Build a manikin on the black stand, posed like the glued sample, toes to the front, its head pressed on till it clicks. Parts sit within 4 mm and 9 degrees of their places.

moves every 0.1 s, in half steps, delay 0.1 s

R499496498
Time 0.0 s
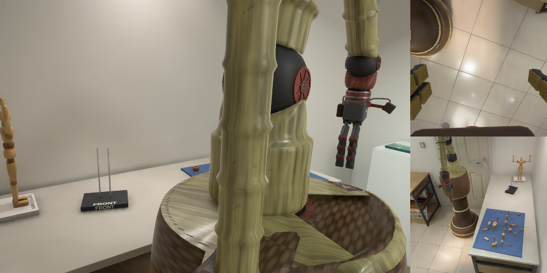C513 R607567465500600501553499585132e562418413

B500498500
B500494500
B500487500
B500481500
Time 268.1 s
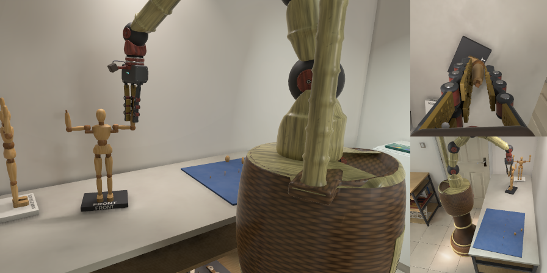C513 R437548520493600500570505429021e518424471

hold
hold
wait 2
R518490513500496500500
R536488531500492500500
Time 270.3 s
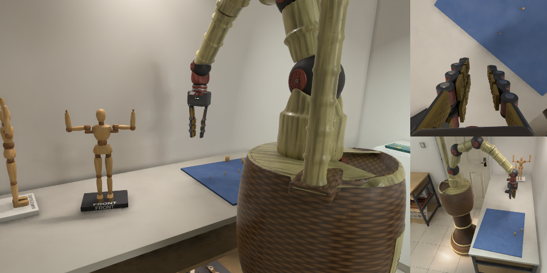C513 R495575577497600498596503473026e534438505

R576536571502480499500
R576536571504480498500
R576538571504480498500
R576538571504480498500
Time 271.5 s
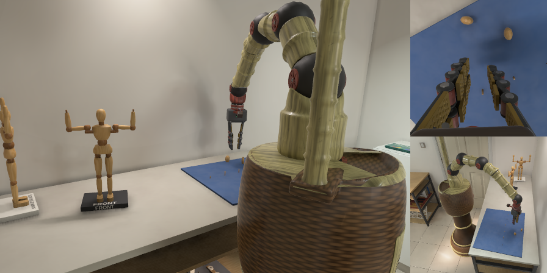C513 R541600623499600499599501515026e554469535

R555534551504486498500
R534528532502490499500
R516518514
R505510506503498501500
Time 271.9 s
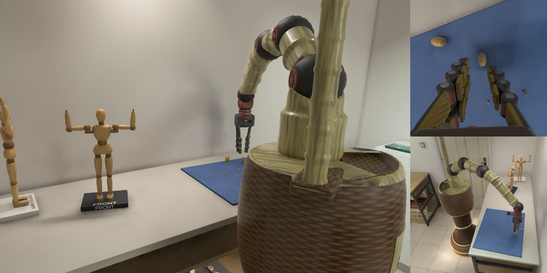C513 R551607633499600499597501524026e560484542

hold
hold
R501496497502500499500
hold
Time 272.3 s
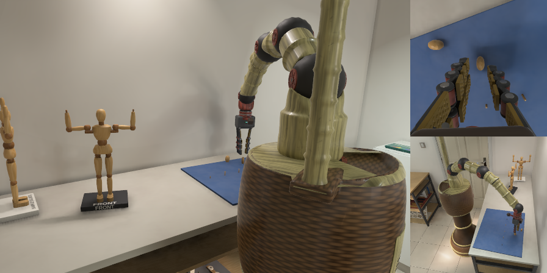C513 R551608633499600500597501525026e560485542

hold
R504516498
R506538499502500499500
R507550496
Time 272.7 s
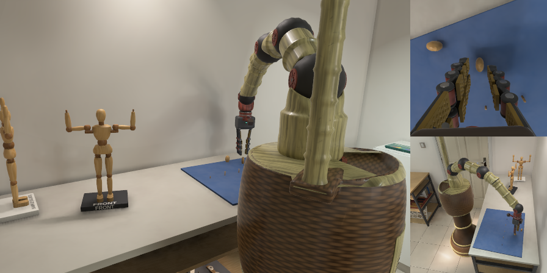C513 R552611633499600501597500525026e560485543

R504542498502500499474
R501528497
R500516496
hold
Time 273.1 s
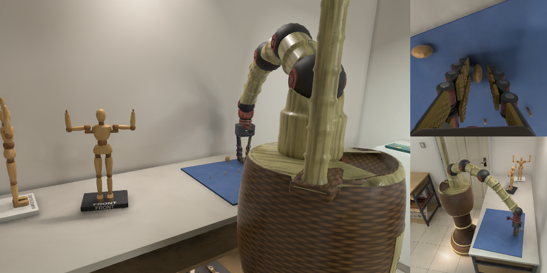C513 R552620634500600501597500525024e560493544

R500498496
hold
hold
hold
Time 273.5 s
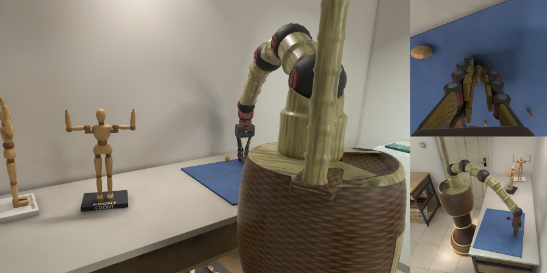C513 R552620633500600501597500525013e560493544

hold
R499496494
hold
R499496494
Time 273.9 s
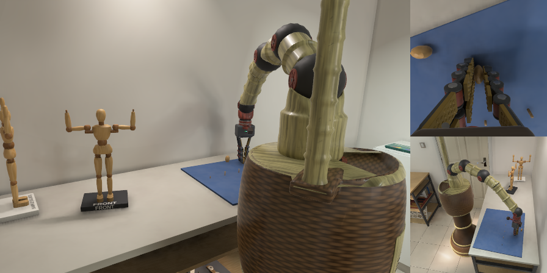C513 R552620633500600501597500525012e560493544

hold
hold
R486474489500496500500
R467452479500492500500
R438438466500486500500
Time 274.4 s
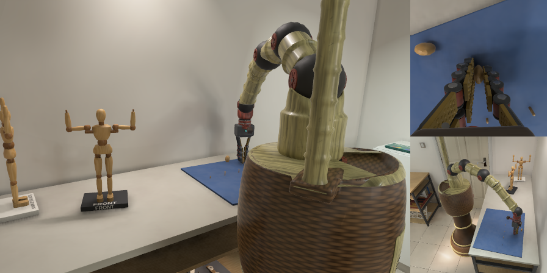C513 R549616632500600502596500527012e558488543

R420444453497482499500
R408450448497478499500
R407450449497476499500
R407452449498476501500
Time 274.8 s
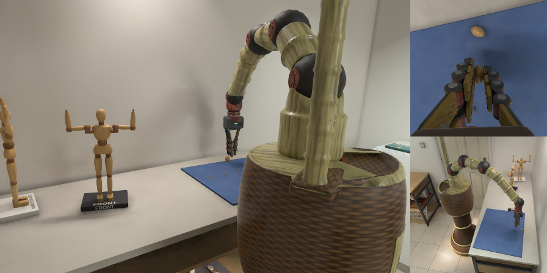C513 R534607623500600501592499539012e551478539

R408450450498478501500
R407450449498478501500
R407450449497478499500
R406450447497476499500
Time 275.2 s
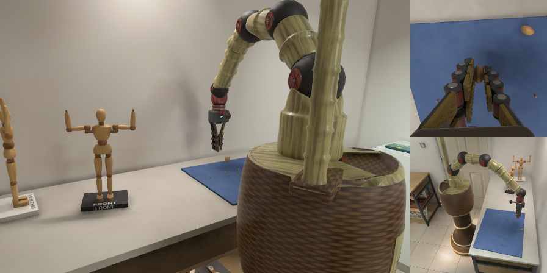C513 R515598613501600501585499553012e542468532

R405450450498476501500
R405450450498478501500
R408450450498478501500
R407450449500478500500
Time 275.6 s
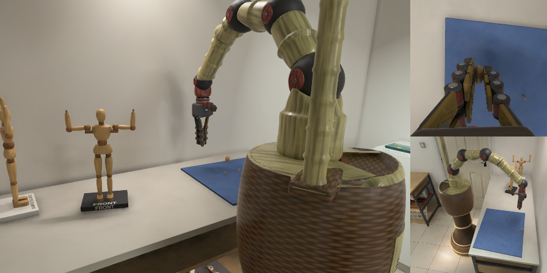C513 R496589603501600500576499565012e532461525

R408452448500478500500
R408450446499478498500
R409450445497476499500
R410450442497476499500
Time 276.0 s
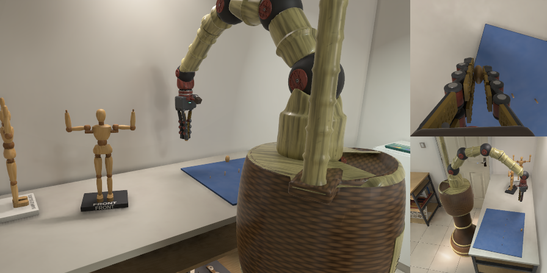C513 R477580593502600500564498576012e523455517

R413452439498478501500
R416452435498478501500
R416450435500478500500
R416450432500478500500
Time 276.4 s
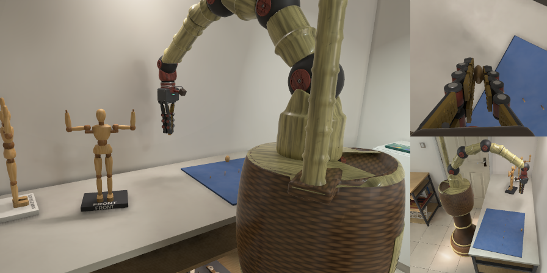C513 R458570579503600500550499587012e514449507

R417450430499478498500
R421450428497476499500
R423450427498476501500
R424452424498478501500
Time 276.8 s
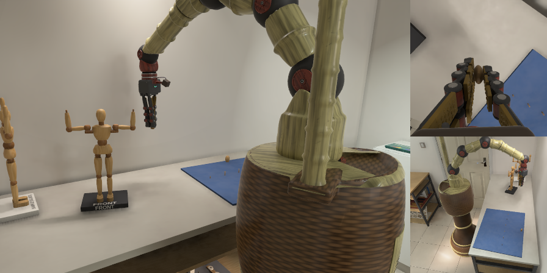C513 R443562567504600500537499593012e509446501

R424452422500478500500
R426452421499478498500
R429452422499476498500
R429452422498478501500
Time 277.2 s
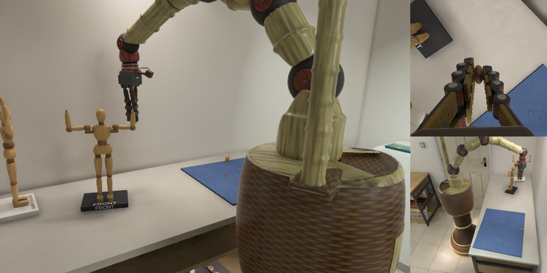C513 R428553552504600501522498598012e503443492

R427452423498478501500
R427452423500478500500
R428452424499476498500
R430454423499476498500
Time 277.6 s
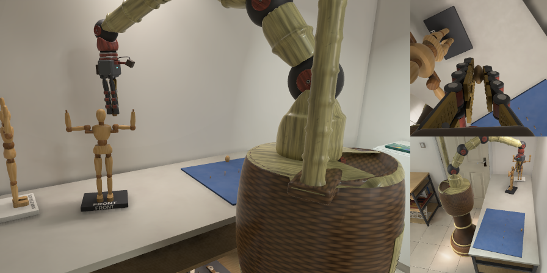C513 R413544536504600502506498600012e497442484

R430452423498478501500
R430452423500478500500
R431452425500478500500
R431452425500478500500
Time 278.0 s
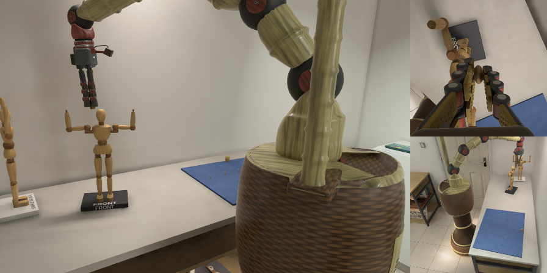C513 R398534520505600503490498600012e490443476

R435458430498480501500
R448470441498482501500
R466484459500488500500
R484496477500492500500
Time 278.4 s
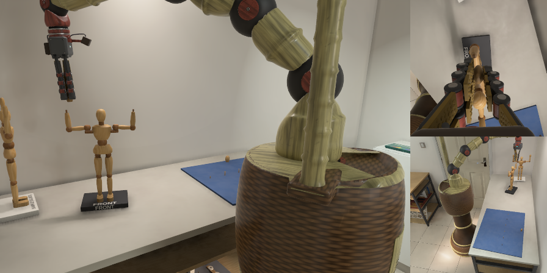C513 R386528507505600503477498597012e482448470

R495502491
hold
R504500500
hold
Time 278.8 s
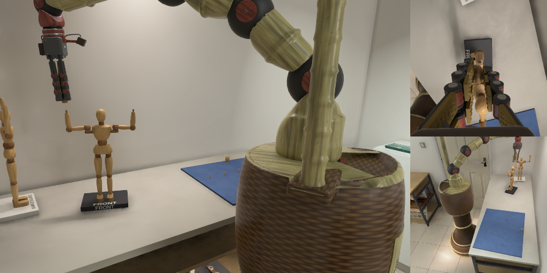C513 R384529505505600503475498597012e480450469

hold
hold
R505496502
R509496504
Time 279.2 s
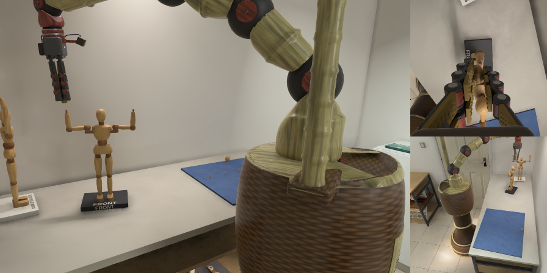C513 R384529505505600503475498597012e480450469

hold
hold
hold
hold
R503506501498500501500
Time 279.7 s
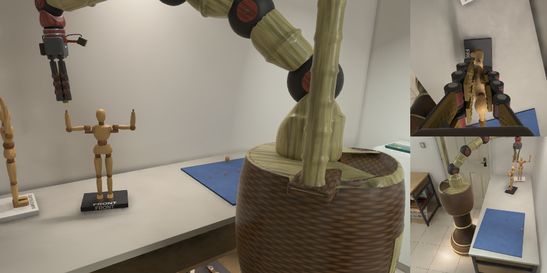C513 R384529505505600503475498597012e481450469

R502512504
R502518504498502501500
R504514503
R506512499
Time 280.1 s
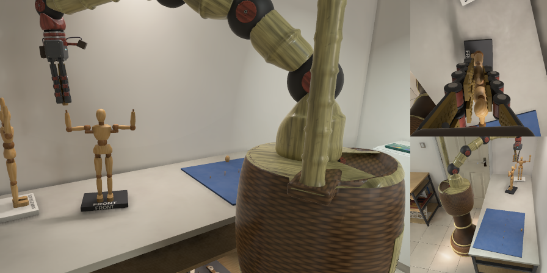C513 R384531506505600502475499597012e480451469

R506506499
R504504500
R504504500
R505504502
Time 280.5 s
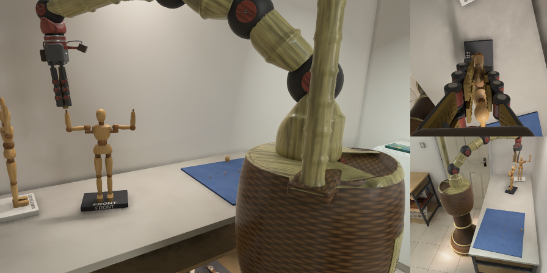C513 R384534505505600502476499597012e480451469

R505504502
R505504502
R506504499
R506504499
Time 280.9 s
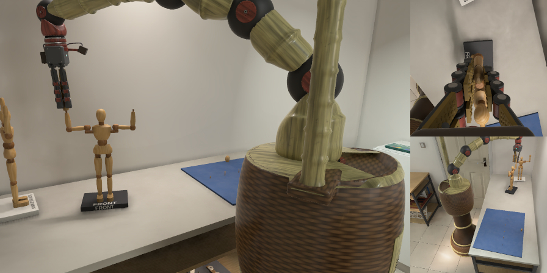C513 R384535506505600502476499597012e480452470

R506504499
hold
R504500500
hold
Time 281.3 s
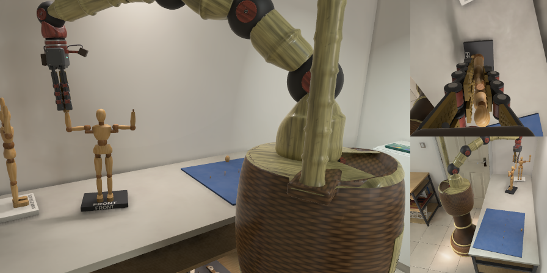C513 R384537506505600502476499597012e480452470

hold
hold
R504496500500500500514
hold
hold
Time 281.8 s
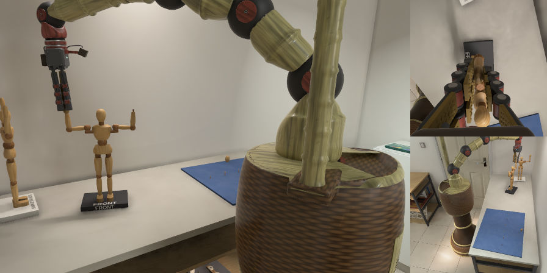C513 R384537506505600502476499597012e480452470

hold
hold
hold
hold
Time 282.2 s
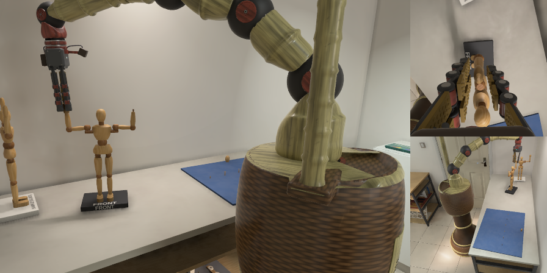C513 R384537506505600502476499597026e480452470

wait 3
R509468504
R516440510
R538426530501502502500
R564442551
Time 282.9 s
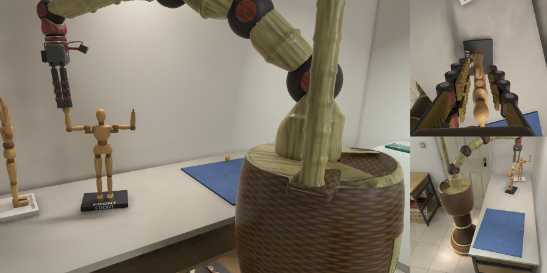C513 R385532506505600502476499597026e481450470

R584472568498504501500
R589502574498506501500
R587528575
R584538572500504500500
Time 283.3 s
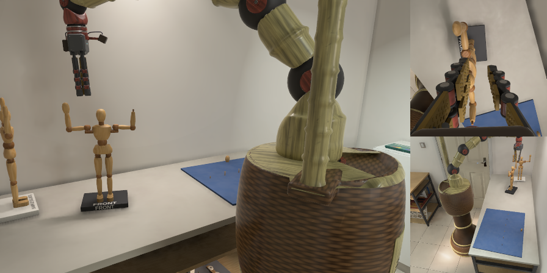C513 R401527520504600502479499598026e494439475

R582542568500504500500
R584544568500506500500
R584542569500506500500
R584544569501506502500
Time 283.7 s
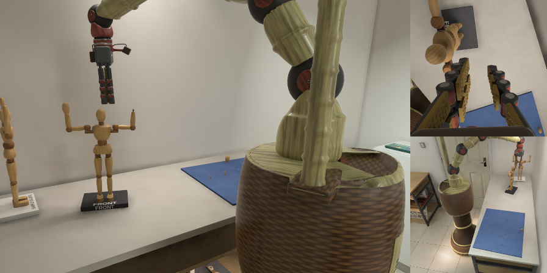C513 R414535533504600501481500598026e500436480

R584544569501504502500
R584546569500504500500
R583544570500504500500
R583546570500506500500
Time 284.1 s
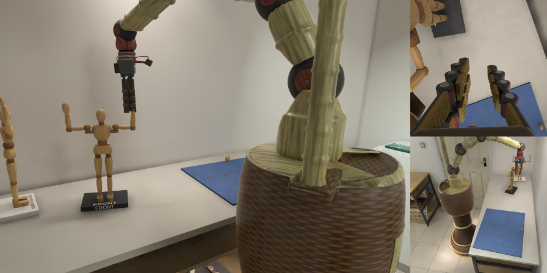C513 R431544547503600501485500599026e507436487

R584546568
R584544568503504501500
R584544568503504501500
R582544568501506502500
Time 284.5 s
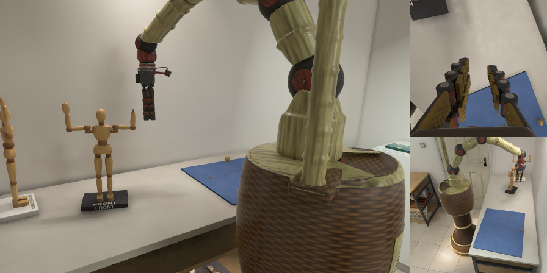C513 R447554561502600500488500599026e512438494

R582546568500506500500
R582546568500506500500
R581544567
R583544566503504501500
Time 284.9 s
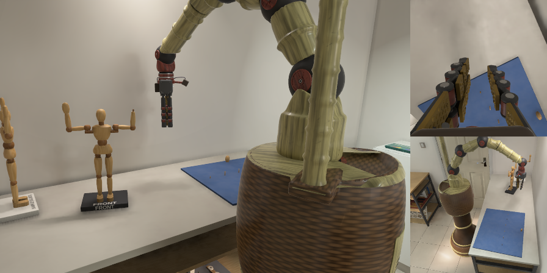C513 R463564576502600500492500600026e518442504

R581544567503504501500
R581544567501506502500
R579544568
R581544567502506499500
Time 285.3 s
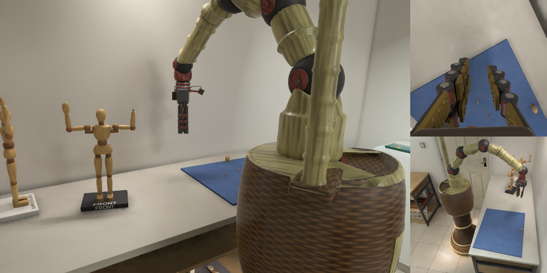C513 R479574590501600500495500600026e524448513

R580544565502506499500
R580544565
R580544565503504501500
R581544567503504501500
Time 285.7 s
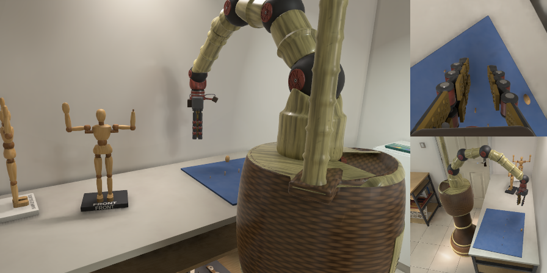C513 R495583604501600499498501600026e531457523

R581544567503506501500
R581544567501506502500
R580546565
R579544568503504501500
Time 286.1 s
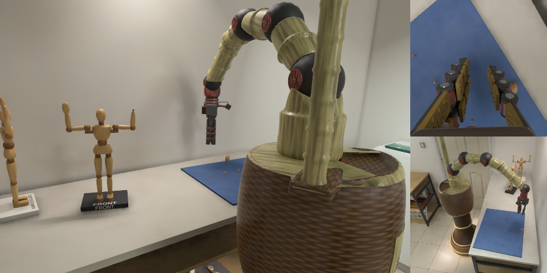C513 R511593618500600499502501600026e539469533

R577544564503506501500
R574542561
R557538547502504499500
R538532530
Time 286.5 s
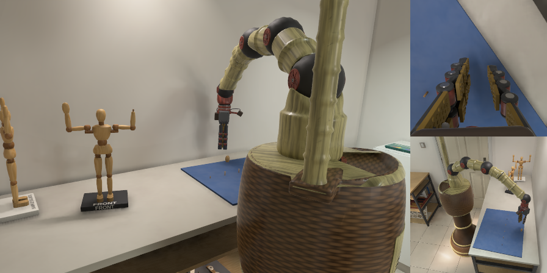C513 R528604634499600499505501600026e548487543

R518520513
R508512503
hold
hold
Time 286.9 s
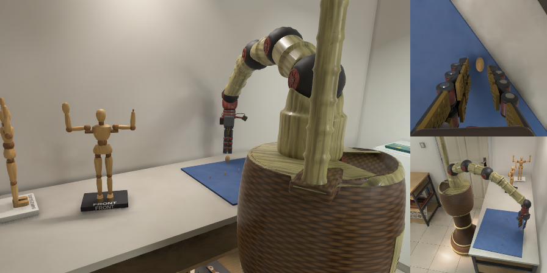C513 R531608637499600499506501600026e550491544

hold
hold
hold
R497496495
R496496493
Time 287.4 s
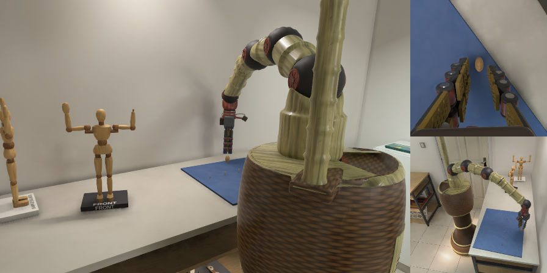C513 R532609637499600500506500600026e550492544

R496494493
hold
hold
hold
